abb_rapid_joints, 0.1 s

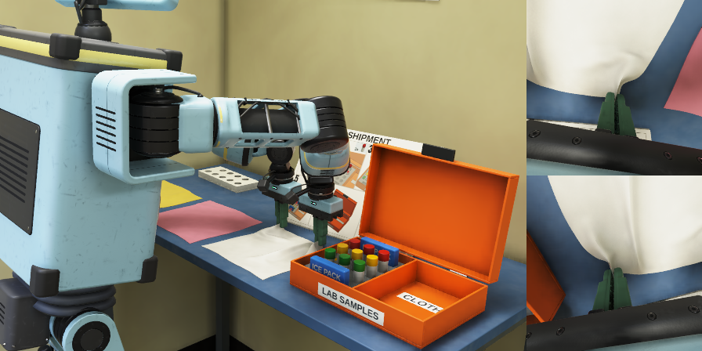R joints 97 18 -121 69 -83 58 -129, 546 -143 29, 6 0 -100, -1 100 0, 2. L joints 78 0 -82 49 65 -80 50, 552 10 30, 6 1 -100, -1 100 1, 3. Torso joints 510. Base. Camera -542 -1171 636, 63 73 -28, 76 -65 2
T_ROB_R: MoveAbsJ [97.3,17.7,-120.6,69.2,-83.1,58.0,-129.4], vmax, fine, tool0;
T_ROB_R: g_MoveTo 2.4;
T_ROB_L: MoveAbsJ [77.6,-0.5,-81.9,48.9,65.5,-80.0,50.5], vmax, fine, tool0;
T_ROB_L: g_MoveTo 2.6;
Set_torso [509.9];
Set_base [0.0,0.0,0.0];

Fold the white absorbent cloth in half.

T_ROB_R: MoveAbsJ [100.7,20.5,-122.0,77.9,-87.1,55.8,-122.6], vmax, fine, tool0;
T_ROB_R: g_MoveTo 1.9;
T_ROB_L: MoveAbsJ [77.8,3.7,-82.2,59.6,63.4,-81.6,56.8], vmax, fine, tool0;
T_ROB_L: g_MoveTo 3.7;
Set_base [0.0,-0.2,0.0];
